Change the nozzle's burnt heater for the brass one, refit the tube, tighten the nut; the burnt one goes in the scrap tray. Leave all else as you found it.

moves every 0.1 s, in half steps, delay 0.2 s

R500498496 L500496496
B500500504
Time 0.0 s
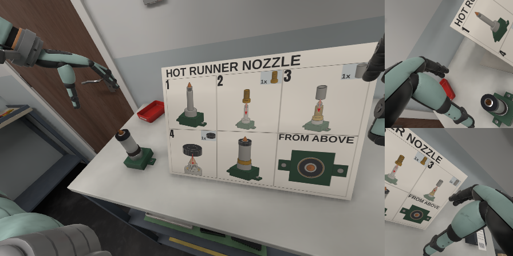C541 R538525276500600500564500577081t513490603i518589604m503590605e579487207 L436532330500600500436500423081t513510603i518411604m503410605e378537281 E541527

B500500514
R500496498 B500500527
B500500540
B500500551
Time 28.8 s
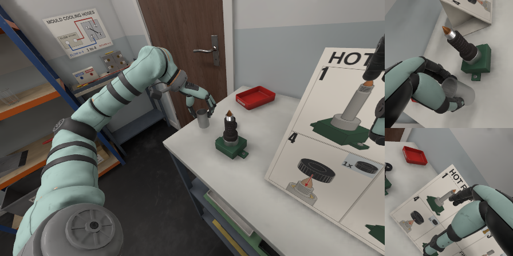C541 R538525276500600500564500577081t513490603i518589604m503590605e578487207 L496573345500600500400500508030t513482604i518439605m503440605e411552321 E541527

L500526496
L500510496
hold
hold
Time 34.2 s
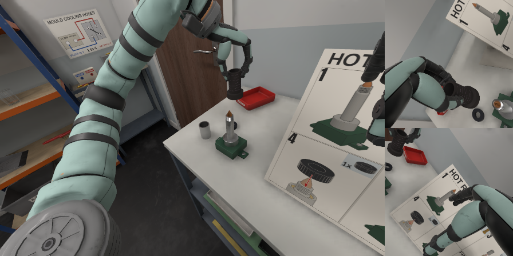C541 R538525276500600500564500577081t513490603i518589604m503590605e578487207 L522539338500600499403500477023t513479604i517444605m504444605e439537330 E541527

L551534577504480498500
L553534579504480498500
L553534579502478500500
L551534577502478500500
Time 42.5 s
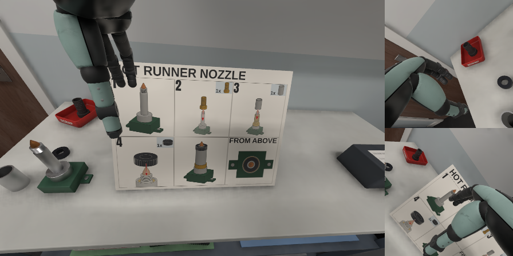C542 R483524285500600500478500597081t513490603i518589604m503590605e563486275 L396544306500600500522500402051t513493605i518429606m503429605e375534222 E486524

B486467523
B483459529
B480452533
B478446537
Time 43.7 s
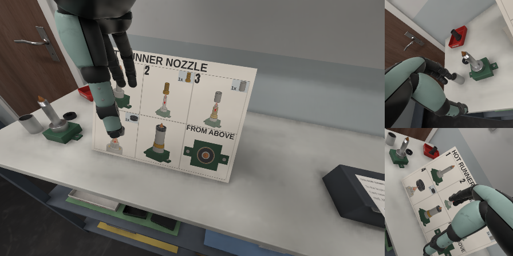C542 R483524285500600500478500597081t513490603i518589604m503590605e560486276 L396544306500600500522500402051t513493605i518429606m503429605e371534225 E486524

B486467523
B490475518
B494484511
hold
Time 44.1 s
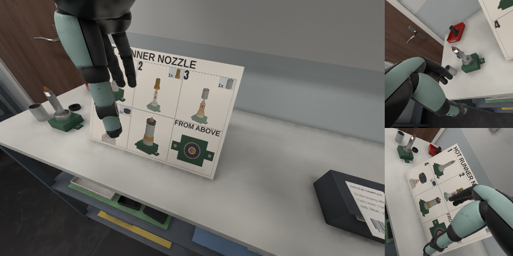C542 R483524286500600500478500597081t513490603i518589604m503590605e560486276 L395544306500600500522500402051t513493605i518429606m503429605e372534224 E486524

B499499501
hold
B499499501
B499497502
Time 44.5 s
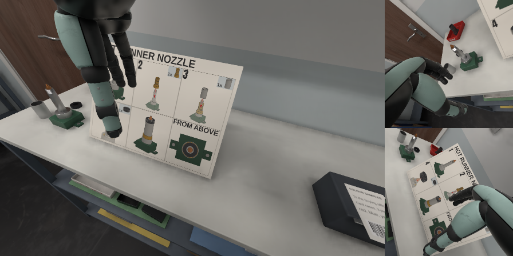C542 R483524285500600500478500597081t513490603i518589604m503590605e562486275 L396544306500600500522500402051t513493605i518429606m503429605e374534222 E486524

B499496503
B498496503
B497495503
B497494504
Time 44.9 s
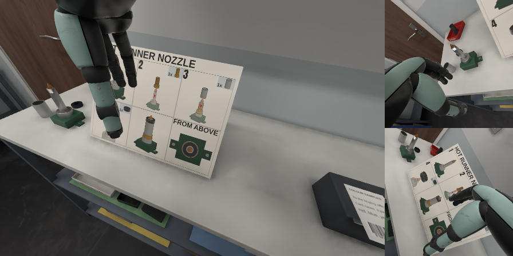C542 R483524285500600500478500597081t513490603i518589604m503590605e562486275 L396544306500600500522500402051t513493605i518429606m503429605e374534222 E486524

B497493505
B497493505
B497492505
B497492506
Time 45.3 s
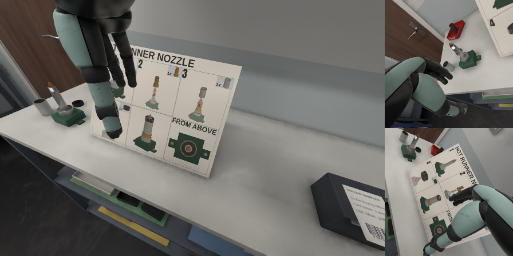C542 R483524285500600500478500597081t513490603i518589604m503590605e562486275 L396544306500600500522500402051t513493605i518429606m503429605e374534222 E486524

B496492506
B496491506
B496490507
B496490507
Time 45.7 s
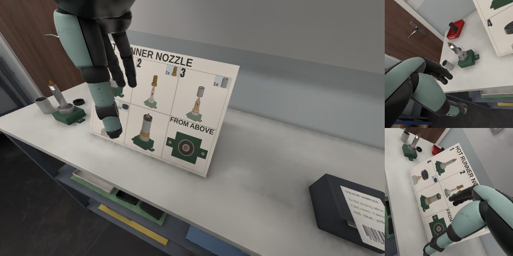C542 R483524285500600500478500597081t513490603i518589604m503590605e562486275 L396544306500600500522500402051t513493605i518429606m503429605e374534222 E486524

B496491507
B496491507
B496490506
B496490506
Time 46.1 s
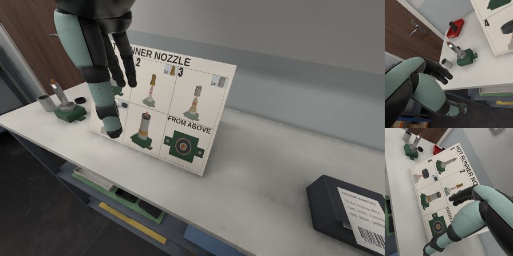C542 R483524285500600500478500597081t513490603i518589604m503590605e562486275 L396544306500600500522500402051t513493605i518429606m503429605e374534222 E486524

B496491507
B496491507
B496491506
B496491506
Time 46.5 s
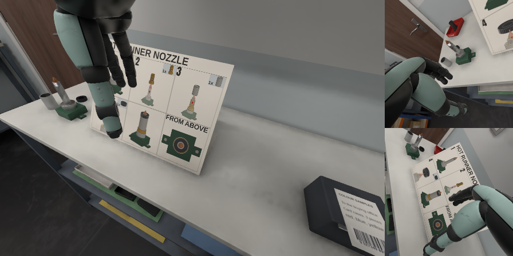C542 R483524285500600500478500597081t513490603i518589604m503590605e562486275 L396544306500600500522500402051t513493605i518429606m503429605e374534222 E486524

B496492506
B497493505
B497493505
B497493505
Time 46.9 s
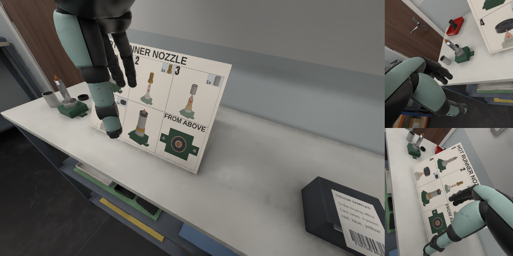C542 R483524285500600500478500597081t513490603i518589604m503590605e562486275 L396544306500600500522500402051t513493605i518429606m503429605e374534222 E486524

B497494504
B498495503
B498496503
B499497502
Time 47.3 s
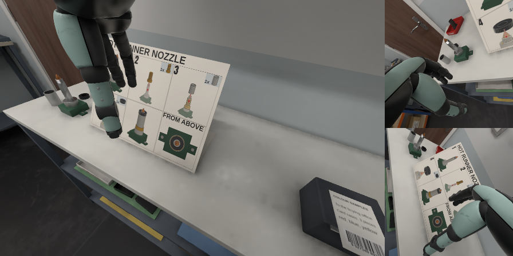C542 R483524285500600500478500597081t513490603i518589604m503590605e562486275 L396544306500600500522500402051t513493605i518429606m503429605e374534222 E486524

B499497502
hold
hold
hold
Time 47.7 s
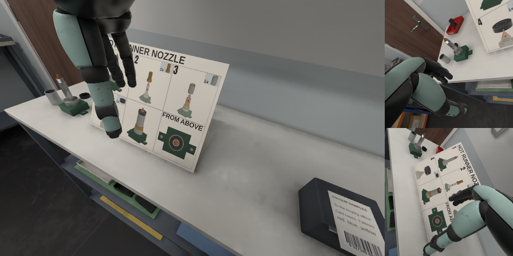C542 R483524285500600500478500597081t513490603i518589604m503590605e562486275 L396544306500600500522500402051t513493605i518429606m503429605e374534222 E486524

hold
hold
hold
hold
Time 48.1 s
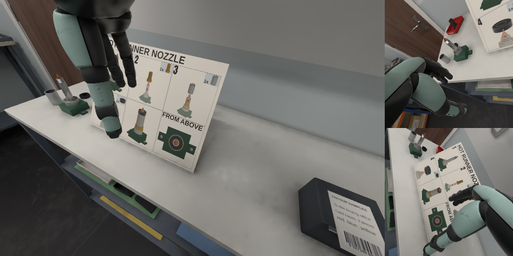C542 R483524285500600500478500597081t513490603i518589604m503590605e562486275 L396544306500600500522500402051t513493605i518429606m503429605e374534222 E486524

hold
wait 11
R522502505500502500500t500505501i500495501m500495500
R545510516500504500500t500510501i500490501m500489500
R569516527500506500500t500511501i500488501m500488500
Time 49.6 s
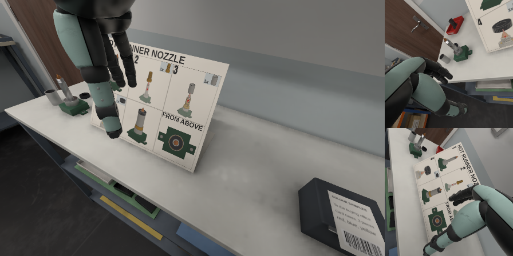C542 R484524285500600500478500597081t513490603i518589604m503589605e562486275 L396544306500600500522500402051t513493605i518429606m503429605e374534222 E486524

R588520534500506500500t500512500i500489500m500488500
R596524535500508500500t500504500i500499500m500499500
R598524537500508500500t500515500i500491500m500495500
R600526537500508498500t500503500i500497500m500496500
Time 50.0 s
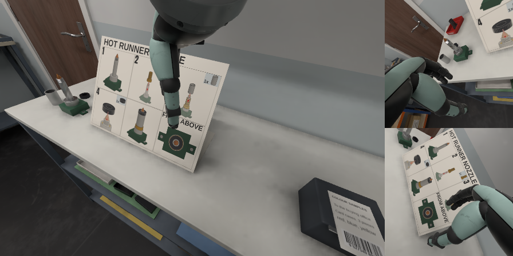C542 R499529293500600500482500598059t513503605i518575606m503576605e576490277 L396544306500600500522500402051t513493605i518429606m503429605e374534222 E486524

R598526539500510498500t500510500i500495500m500496500
R596526543500510500500t501521496i500487498m500491498
R594528545500508500500t500497500i500501500m500499500
R591532552500508498500i500504500
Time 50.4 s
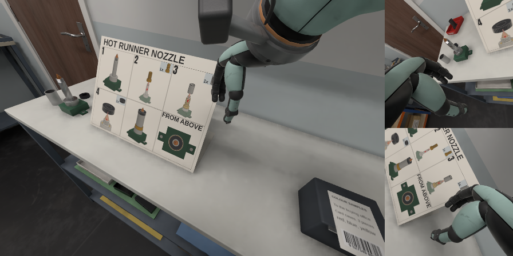C542 R520535302499600500489500599046t513512605i518570606m503572605e596499276 L396544306500600500522500402051t513493605i518429606m503429605e374534222 E486524

R583536558502508498500
R575538564
R572540569500498498500
R564544575500494498500
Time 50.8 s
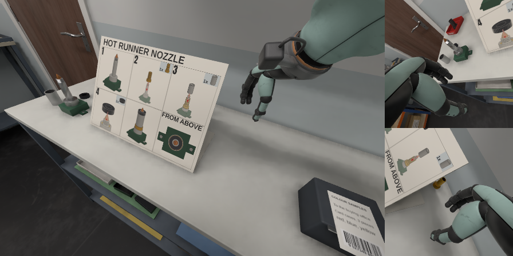C542 R539543316499600500494500600050t513509605i518571605m503571605e611510271 L396544306500600500522500402051t513493605i518429606m503429605e374534222 E486524

R556546579502492500500
R548546582502492500500
R544546586502492500500
R538548588502492500500
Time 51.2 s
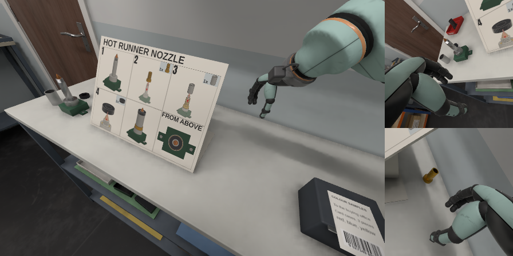C542 R552554333500600499489501599051t513507605i518571605m503571605e617518269 L396544306500600500522500402051t513493605i518429606m503429605e374534222 E486524

R532548588502492500500e480508535
R516544589502492500500
R496538588504492500500
R476530577504494500500
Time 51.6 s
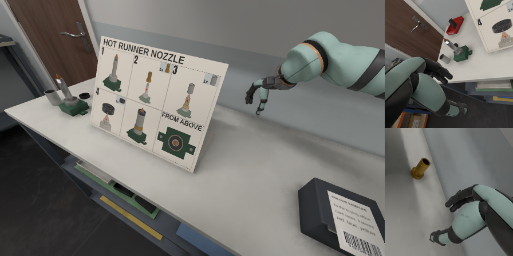C542 R559565353500600498483502599051t513507605i518571605m503571605e615522274 L396544306500600500522500402051t513493605i518429606m503429605e374534222 E486524

R459518562504496502500
R446508551504496502500
R438502543502496500500
R432500537
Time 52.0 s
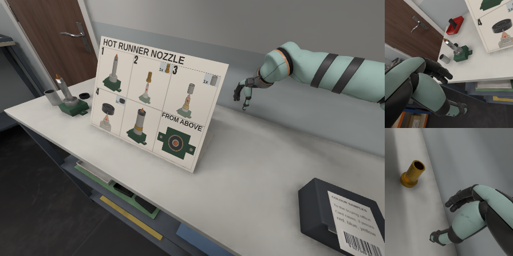C542 R553572369500600499478501598051t513507605i518571605m503571605e605524285 L396544305500600500522500402051t513493605i518429606m503429605e374534221 E486524

R428498534502498500500
R425496532502496500500
R429496530
R443496523502498502500
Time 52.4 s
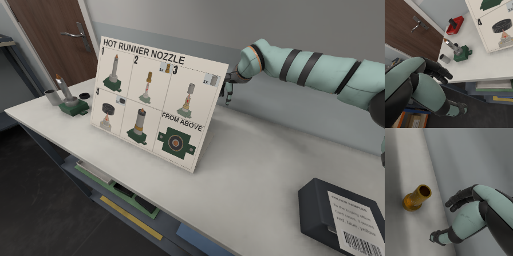C542 R538572377500600499476501597051t513507605i518571605m503571605e592525295 L396544305500600500522500402051t513493605i518429606m503429605e374534221 E486524

R459496516
R478496507
hold
hold
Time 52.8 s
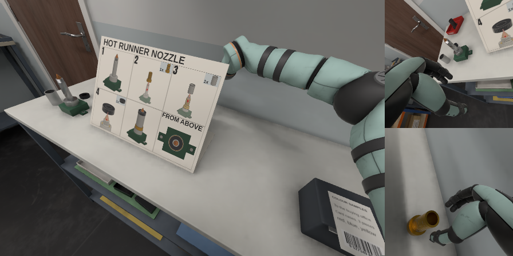C542 R527572381500600499475501597051t513507605i518571605m503571605e580527300 L396544305500600500522500402051t513493605i518429606m503429605e374534221 E486524

R500496498
hold
R500500496t500502500i500498500m500497500
R498512490t500504500i500495500m500495500
